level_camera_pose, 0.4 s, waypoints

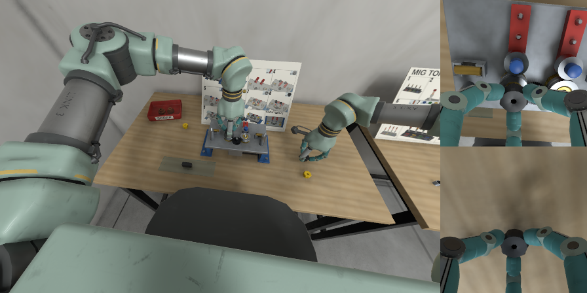R 352 507 330, 0 100 0, 83 0 56, 26, tips 0 -20 146, 18 10 146, -18 11 146. L 35 418 395, 0 100 0, 89 0 45, 24, tips 0 20 144, 17 -10 145, -18 -10 145. Base. Camera 543, 0 80 60, 100 0 0
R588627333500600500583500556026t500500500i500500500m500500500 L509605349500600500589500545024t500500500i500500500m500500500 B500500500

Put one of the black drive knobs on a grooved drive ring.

R580602335500600500535500594011t500511495i486493493m515491492 L509605349500600500581500441010t500478488i473517482m528518481
